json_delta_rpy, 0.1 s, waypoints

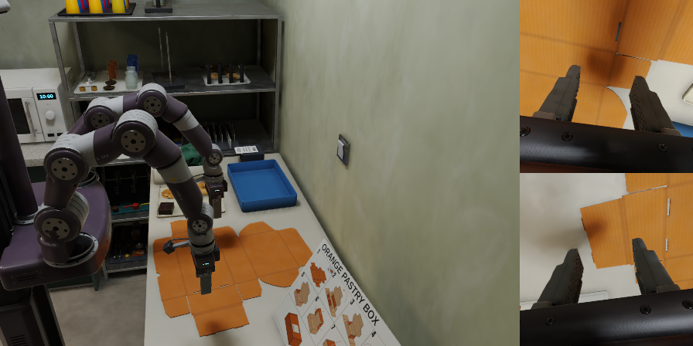R 386 -248 970, -1 3 -100, 0 100 3, 58. L 505 122 950, -1 -6 -100, -1 100 -6, 58. Base. Camera 246 -1126 1803, 29 83 -48, 95 -32 2

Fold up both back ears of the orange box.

{"right": {"position": {"x": 49.3, "y": 18.1, "z": -6.6}, "rotation": {"roll": -1.6, "pitch": -0.7, "yaw": -0.3}}, "left": {"position": {"x": 30.8, "y": 47.7, "z": 1.5}, "rotation": {"roll": -1.4, "pitch": 0.1, "yaw": 0.5}}, "base": {"forward": 0.3, "left": 0.0, "turn_left": 0.0}}
